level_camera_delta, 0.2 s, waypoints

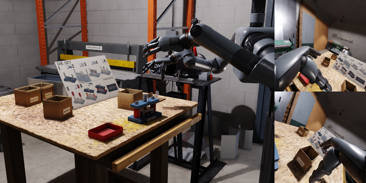R 92 310 1606, -39 92 1, -91 -39 15, 96, tips 17 -13 122, 29 106 123, 6 107 125, -13 40 66. L 87 128 1217, -35 54 77, 94 17 31, 96, tips 17 13 122, 29 -106 123, 6 -107 125, -18 -107 121. Base. Camera 499, 0 24 97, 100 0 0

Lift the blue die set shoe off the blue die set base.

R500499501500500500500t500500500i500500500m500500500r500500500 L498517516487511501500
